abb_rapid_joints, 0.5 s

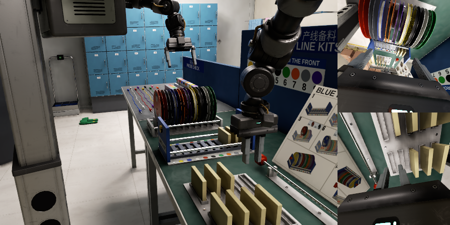R joints 77 49 -123 108 -50 -21 67, 392 -357 95, 0 0 -100, -97 24 0, 25. L joints 92 42 -107 95 -55 24 42, 524 216 292, -12 -48 -87, 97 -24 0, 110. Torso joints 924. Base. Camera -99 -819 413, 45 85 -28, 88 -47 -3
T_ROB_R: MoveAbsJ [76.8,49.4,-123.2,107.9,-49.9,-20.7,67.3], vmax, fine, tool0;
T_ROB_R: g_MoveTo 25.2;
T_ROB_L: MoveAbsJ [92.3,42.5,-106.7,94.8,-55.2,23.5,42.5], vmax, fine, tool0;
T_ROB_L: g_MoveTo 110.0;
Set_torso [924.1];
Set_base [0.0,0.0,0.0];

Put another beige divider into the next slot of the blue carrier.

T_ROB_R: MoveAbsJ [73.7,65.7,-122.9,108.0,-44.9,-19.8,49.9], vmax, fine, tool0;
T_ROB_L: MoveAbsJ [92.3,42.4,-106.7,94.5,-55.2,23.6,42.3], vmax, fine, tool0;
